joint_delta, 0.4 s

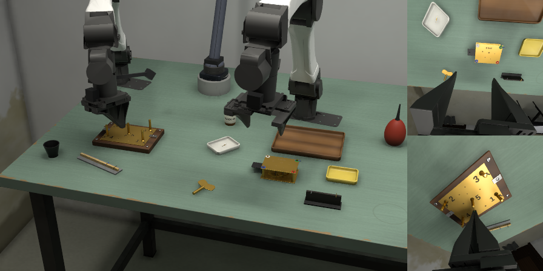R joints 29 26 87 59 90 47, 383 -86 53, 11 6 -99, 30 95 9, 1. L joints 0 24 73 82 88 -1, 398 297 133, 2 -3 -100, 1 100 -3, 75. Camera 1464 643 742, -79 -37 -49, -41 91 -1

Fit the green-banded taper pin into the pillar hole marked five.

R502495508498497504499
